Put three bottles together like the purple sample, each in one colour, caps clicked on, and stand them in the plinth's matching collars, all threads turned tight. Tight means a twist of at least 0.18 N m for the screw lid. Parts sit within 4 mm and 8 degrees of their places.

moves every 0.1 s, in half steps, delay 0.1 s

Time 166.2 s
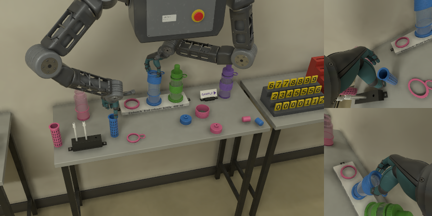C538 R490746644500600502430499572059t515510625i524583626m507584625r490543556e592688594 L445761580500600500547500412065t515493624i524413625m507413625r490459566e402654514

R499504498508500494500
R499504498510500494500
R501504496510500492500
R501504496510500492500
R499504498510500494500
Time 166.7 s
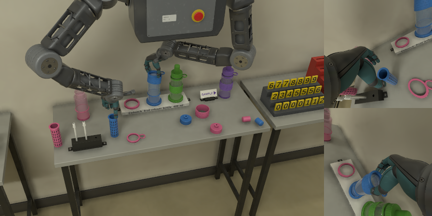C538 R491746644506599510430497571059t515510625i524583626m506584625r490543556e591688592 L445761580500600500547500412065t515493624i524413625m507413625r490459566e402654514

R499508498507500496500
R500510498
R500514498
R502516499
R502520499
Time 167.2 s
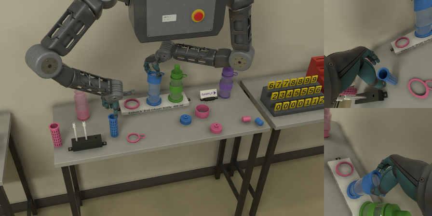C538 R490747644508599514430495571057t515510625i524583626m506582624r490543556e589689590 L445761580500600500547500412065t515493624i524413625m507413625r490459566e402654514

R502522499
Rt501507500i499496500m500500501
Ri500497500r500500501
R506512499
hold
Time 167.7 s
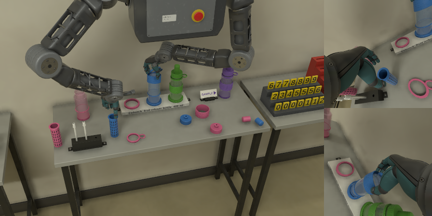C538 R490749644508599514430495571056t515512625i523583626m506582625r490543557e589689590 L445762580500600500547500412065t515493624i524413625m507413625r490459566e402654514

Rt501505500r500499501
R504510499e502500509
R504500499
R504490501
R502482500t500506499i500493499m500497499r500500501
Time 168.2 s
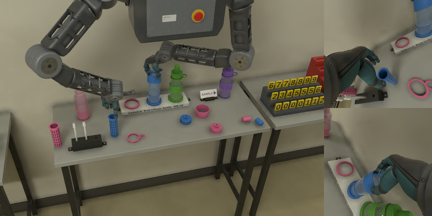C538 R490748643508599514430496571054t515513625i524583626m506582625r490542557e590689591 L445762580500600500547500412065t515493624i524413625m507413625r490459566e402654514

R502478500t500505499m500496499
R502486500t500507499i500495499m500495499
R500496500t500506499i500497500m500495500r500501499
Rt499499501i500501501m500500501r500500501
Rt499501501i500497501m500497501r500498508
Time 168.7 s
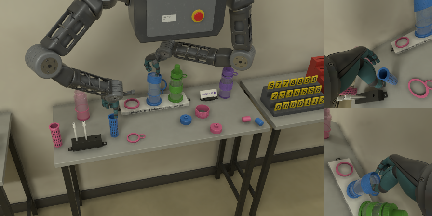C538 R491745643508599514430496571039t516522624i523575625m506576625r490542558e590689591 L445761580500600500547500412065t515493624i524413625m507413625r490459566e402654514

Rt499502501m500496501
Rt500504500i500495500
Rt500505500i500495500m500495500
Rt500504500i500495500m500494500
Rt500504500i500495500m500494500
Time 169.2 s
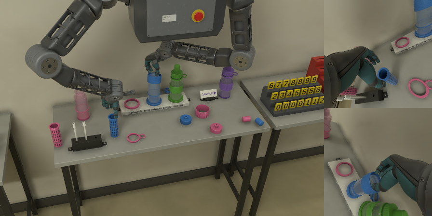C538 R491745643508599514430496571030t515525624i523569626m506571625r490540566e590689591 L445761580500600500547500412065t515493624i524413625m507413625r490459566e402654514

Rt500504500i500495500m500495500
Rt500504500i500495500m500494500
Rt500504500i500495500m500494500
Rt500504500i500494500m500494500
Rt500505500i500494500m500494500
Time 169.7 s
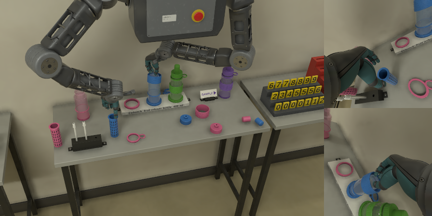C538 R491745643508599514430496571015t515531625i523561626m506561626r490540566e590689591 L445761580500600500547500412065t515493624i524413625m507413625r490459566e402654514

Rt500505500i500494500m500494500
Rt500505500i500494500m500494500
Rt500505500i500494500m500494500
R500500500502500499500t500505500
R500502498507500497500t500505499
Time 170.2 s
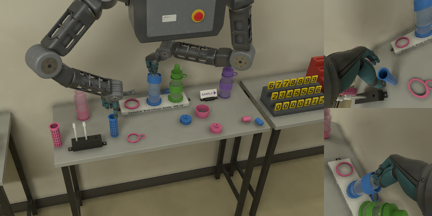C538 R491745644509599514430496571000t515539625i524552626m506551626r490540566e590689591 L445761580500600500547500412065t515493624i524413625m507413625r490459566e402654514

R499502494511500496500i500497499m500497499
R500502492515500495500t500508497i499495498m500496497r500500498
R499500494513500495500r500500497
R499498498t500504499i499498499m500498499r500500497
R498498500502500499500t500503499r500500497
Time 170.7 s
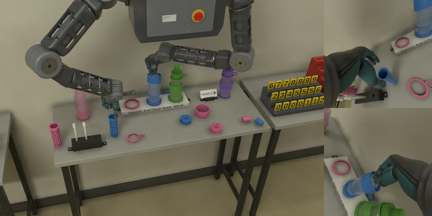C538 R491745643512596524430491571000t515542624i524550625m507550625r490540564e589689588 L445761580500600500547500412065t515493624i524413625m507413625r490459566e402654514

R500504500
R500508500r500501498
R500510500
R500510500
hold
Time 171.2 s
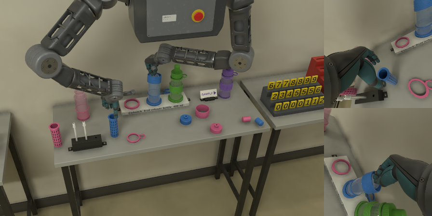C538 R491747643513596525430491571000t515541624i523550625m507550625r490541561e589689588 L445761580500600500547500412065t515493624i524413625m507413625r490459566e402654514

hold
R500514500 L500508500t500498500i500502500m500502500
R500528500 L500518500t500495500i500505500m500505500
R500528500 L502530499i500505500
R500520500t500503499i500499499m500499499 L502538499t500496500i500505500m500505500
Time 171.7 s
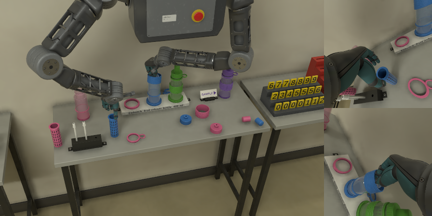C538 R490751643513596525430491570000t515541624i523550625m507550625r490541561e588689588 L445764580500600500547500412059t515490624i524416625m506416625r490459566e403655514

R502512500t500492501i501509502m500510502r500500501 L500534500i500501500m500501500
R500508500500502500500t500472502i503528503m501528503r500499504 L500524502t500493500i500503500m500503500r500500498
R500508498t500457501i502538502m501538502r500499505 L500514500t500496500i500505500m500505500r500501500
R503508495498500500500t500452501i501542499m501543500 Lt500496500
R504502491t501446499i502541498m500542500r500500502 L499500498t500496500i500505500m500505500r500500501
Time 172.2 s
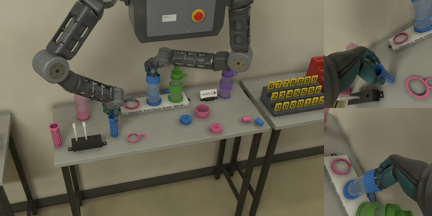C538 R490751643512596526430490571007t513540622i523562626m507563623r490540565e587689587 L446771580500600500547500412047t515484624i524422625m506422625r490460565e407660514

R504490491499498498500t504464503i502517500m499518503 Li500505500m500505500
R517476479496494499500t501454499i503529499m498513502 Lt500496500i500505500m500505500
R532458468495488503500t498444494i503549497m499503500 Lt500496500i500505500m500505500
R554466453491482504500t499441492i502558495m500506500e585472503 Lt500501500i500505500m500502500
R571490440488476506500t500484497i500517498m501503500 Lt500498500i500501500m500501500
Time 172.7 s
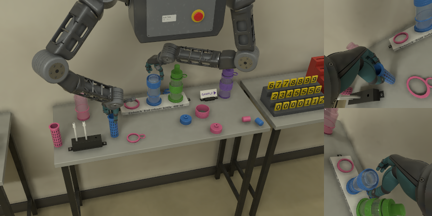C538 R495744637510597523426492566090t516491622i524599624m506593625r490540566e594688587 L445771580500600500547500412037t515480625i524429626m506428625r490460566e406660514

R577520444488474506500t501512504i499490503 Lt500493499i499502499m500502499r500500499
R574544447489476504500t500520506i500483506 L500498500t501487498i499503499m500504499r500500497
R566558456491478502500t498514503i500489503 L498484500t501491498
R563568459491478502500 L501468502m500505499r500500497
R560572461489478502500 L512448517498498500500t500493499i500505500r500500497
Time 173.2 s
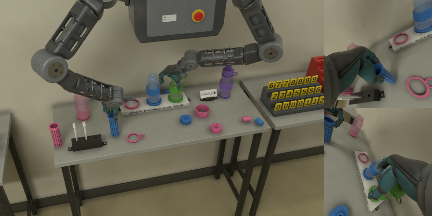C538 R514753623502599515413495549082t516498624i524595625m507595625r490540566e618676589 L445769580500600500547500412035t515479624i523429625m506428625r490460563e406659514

R562572461489478502500 L524434536498496501500i500505499
R560572461489478502500 L535430553500494502500t500492499r500500497e506512508
R558572462487478501500 L543434563500492502500e520528511
R548572470490480500500 L546436568499492504500r500499497e532540512
R538568478492486500500 L548438568500494502500
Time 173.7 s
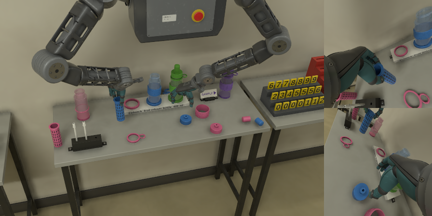C538 R531773612499600504404498530080t515499624i524594625m507595625r490540566e626670595 L453751593499600499551500414035t515479624i524430625m507429625r490459559e406660515

R520552484494492501500 L546438566
R508532494 L544436566t501491499i499503500r500499499
R500516498 L544436566502504499500
L547436564503508495500
L546436566503512495500e527538543
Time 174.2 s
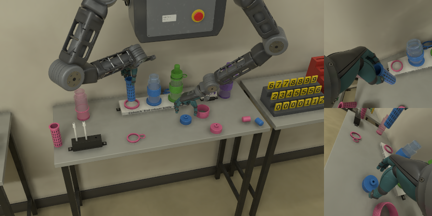C538 R535784609499600501403499524080t515499624i524594625m507594625r490540566e623672597 L467732613500600500550500414035t515479624i524429626m507428626r490458557e419674522

L548440567503516495500e527540553
L552446569501516496500e536544560
L556452570500516498500
L559460575500516500500
L559470575500518502500
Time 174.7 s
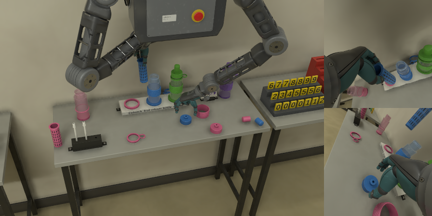C538 R535784609499600501403499524080t515499624i524594625m507594625r490540566e623672597 L482718632502600501537500407035t515479624i524429626m507428626r490458557e431685540

L557488573500516502500
L549504563500514502500
L532516538
L513520515t501491498i500505498r500499499
L501516502t502490498m499506498
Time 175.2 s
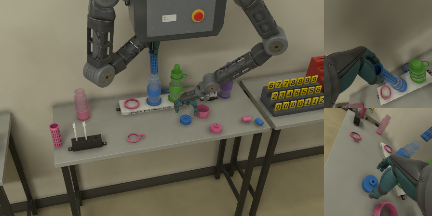C538 R535784609499600501403499524080t515499624i524594625m507594625r490540566e623672597 L492718645501600500528500404035t515479624i524429626m507428626r490458557e440690553

hold
L498500500500502500500t501492499i499504500m500505499
Lm500504499
Lt500492499
hold
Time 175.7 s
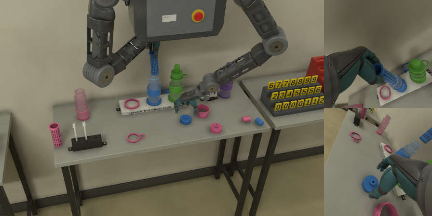C538 R535784609499600501403499524080t515499624i524594625m507594625r490540566e623672597 L492719645501600500527500404035t516479624i524429626m506428626r490457556e440690553

L502502499503500505500e497500505
L502504499504500507500
L502506499504500509500
L502506499504500507500
L502506499503500505500
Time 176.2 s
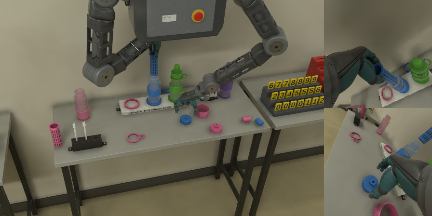C538 R535784609499600501403499524080t515499624i524594625m507594625r490540566e623672597 L493720645495600503527504404035t516479624i524429626m506428626r490457556e439690554

L500510498
L500512500
L500512500
L500510500
L500510500
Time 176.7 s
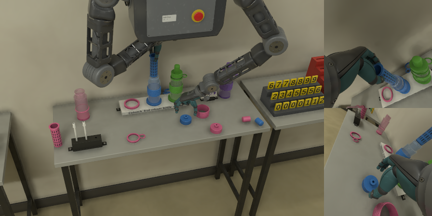C538 R535784609499600501403499524080t515499624i524594625m507594625r490540566e623672597 L493723645494600504526505404035t516479624i524429626m506428626r490457556e439690553

L500510500t499492499
L500510500
hold
hold
L500500500
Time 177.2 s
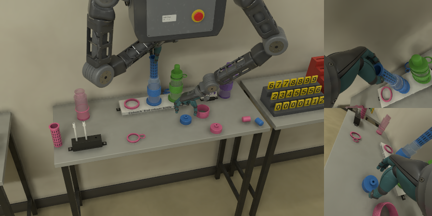C538 R535784609499600501403499524080t515499624i524594625m507594625r490540566e623672597 L493725645494600504527505404035t515479624i524429626m506428626r490457556e439690553

hold
R500498500t500507500i500494500m500494500 L500502500
R501486502t500513500i500488500m500488500 L500512500
R506472512t500513500i500488500m500488500 L500524500
R520462537498504501500t500512500i500489500m500488500 L500540500
R535462563497510505500t500511500i500488500m500488500 L500554500
R547476583496514507500t500510500i500488500m500488500 L500562502
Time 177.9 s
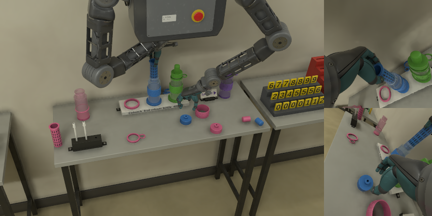C538 R537777615498600500404498527049t515515624i524579626m507579625r490540566e627669601 L493732645494600504527505404035t515479624i524429626m506428626r490457556e439690552

R549490591496514509500t500509500i500489500m500489500 L500562500e497500503
R549498598496514509500t500508500i500494500m500494500 L500552500e497500505
R551498598498516510500t500503500i500496500m500497500 L500540500
R548490595500516510500i500499500 L500528500
R538484595504512511500t500503499i500497499m500497499r500500499 L500520500t501494499i500503499m500503499
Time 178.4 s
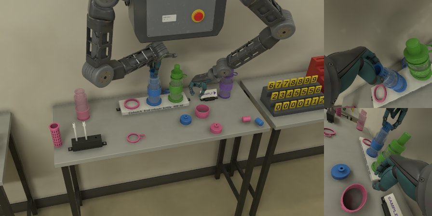C538 R551775640489599498409491540025t515526624i524566626m507567626r490540566e632660612 L493746645494600504526505404035t515479624i524429626m506428626r490457556e439690553

R511484597510502509500t499500500i500499500m500499500r499500500 L500512502t500498500i500501500m500501500
R480490594515492506500t500501500r500500501 L498508500t500501500i500499500m500499500
R450500585520482503500i500501500r500500501 L498506500t500503500i500497500m500497500
R434512573522474501500 L498508500t500505500i500495500m500495500
R423526560520474501500 Lt500514500i500486500m500485500r500502504
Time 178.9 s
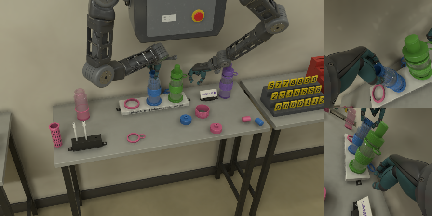C538 R546773665483598509407481533023t515527624i524565625m507565625r490540566e627660623 L493749645494600504527506404039t515481625i524427626m506427625r490457556e439690553

R419538549518476500500 Lt501514499i500488500m500483500r500501505
R418550526515482499500 Lt500507500m500485500r500501505
R426556510510488500500 L500500498t501500500i500498500m500495500r500501505
R447548500 L502484499t500498500m500503500r500501505
R470532497 L499468498t500498500r500501504
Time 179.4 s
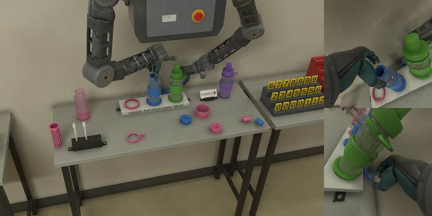C538 R525785674479596519404477513023t515527624i524566625m507565625r490540566e605672632 L493749645494600504527505404066t515493624i524414626m506410625r490459563e439690553

R488516497 L485454486500496498500m500504500
L466450472500492498500
L443464454499488498500e453482454
L425482442499486498500e439474443
L414496435499484498500e437466436
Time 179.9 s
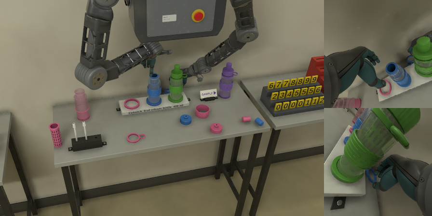C538 R523788674480596519404477513023t515527624i524566625m507565625r490540566e599675631 L481738636496600503534505406062t515492624i524414626m506415625r490460566e430686542

L414504435499482498500e441462437
L416510438499480498500e444458442
L415514439498480500500e447454447
L415516439498482500500e448448451
L415516439498482500500e449444455
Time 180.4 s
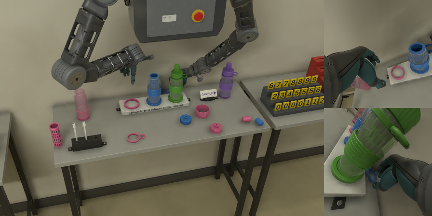C538 R523788674480596519404477513023t515527624i524566625m507565625r490540566e599675631 L458741618498600501550502414062t515492624i524414626m506415625r490460566e414673527

L413516439498482500500e447440461
L415514439500482498500e446436465
L417512442501482496500e447434471
L422512445500484498500e451436481
L440508457500490500500e461446489
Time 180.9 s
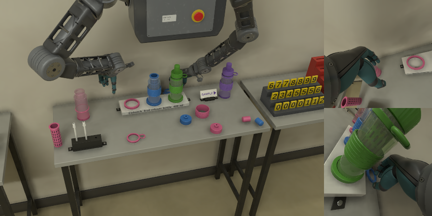C538 R523788674480596519404477513023t515527624i524566625m507565625r490540566e599675631 L437744603500600501563501422062t515492624i524414626m506415625r490460566e402659519

L461504473e475462494
L481502485498498500500
hold
L500500500
hold
R500502500
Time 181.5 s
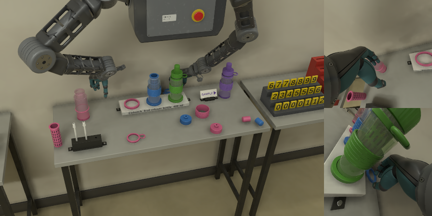C538 R523788674480596519404477513023t515527624i524566625m507565625r490540566e599675631 L430745598500600500566500424062t515492624i524414626m506415625r490460566e396651517

R494510499
R488518497500500498500
R486522497
R490524498
R496524499
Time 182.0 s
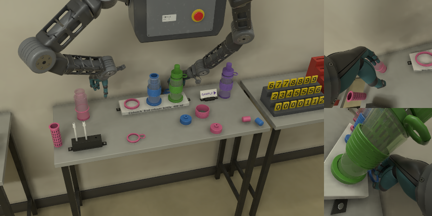C538 R521792673481596519403478513023t515527624i524566625m507565625r490540566e595677630 L430745598500600500566500424062t515492624i524414626m506415625r490460566e396651517

R500520500t500505500i500496500m500495500
R500510500
R500504500i500496500m500494500
Rt500504500i500496500m500494500
Rt500504500i500496500m500494500
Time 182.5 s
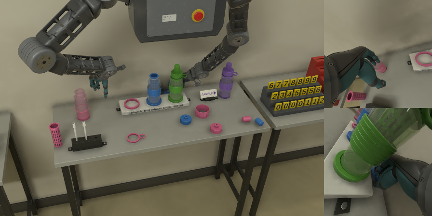C538 R520795673481596519403478513013t515532624i524561625m507560626r490540566e589679629 L430745598500600500566500424062t515492624i524414626m506415625r490460566e396651517

Rt500504500i500495500m500494499
Rt499500500i500495500m500499499
Rt500499500i500495500
Ri500495500
Rt500503499i499499499m500499499
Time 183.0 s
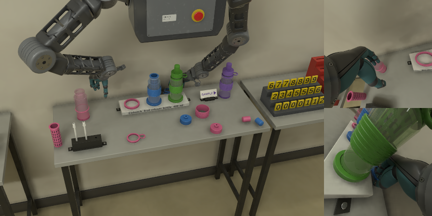C538 R520795673481596519403478513007t515533625i524554626m507556625r490540566e589679629 L430745598500600500566500424062t515492624i524414626m506415625r490460566e396651517

R500498500t501509498i499498499m499496499r500500498
R500492500t501513496i499497498m499494498r500500497
R502486499t501513496i499495498r500500497
R504480501i499494498m500494497r500500497
R508476500r500500497
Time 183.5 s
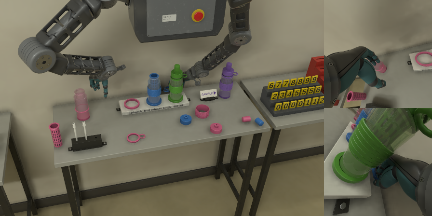C538 R521792673481596519403478513003t515536624i524553625m506555625r490540563e593678630 L430745598500600500565500424062t515492624i524414626m506415625r490460566e396651517

R510476502r500500497
R510482500r500500497
R506490501
Ri498496498r500501497
hold
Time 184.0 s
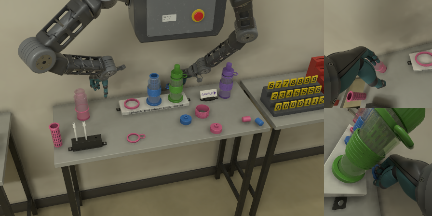C538 R523788673481596519403478513003t515535624i524553625m507554625r490540559e598676630 L430745598500600500565500424062t515492624i524414626m506415625r490460566e396651517

R500500500
Rt500512496r500501499
R508498500500506500500
R522496501500512500500
R543490502500522500500m499494497r500501499
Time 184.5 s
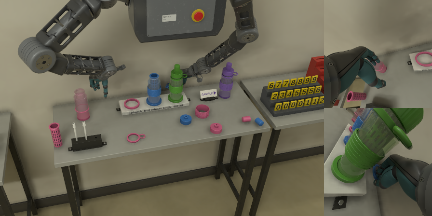C538 R524788673481596520404478516003t515536624i523553625m507554625r490542557e599676630 L430745598500600500566500424062t515492624i524414626m506415625r490460566e396651517

R561482504500530498500
R578472501500528498500
R582460498502522499500
R579454485502510499500
R571456467502496499500
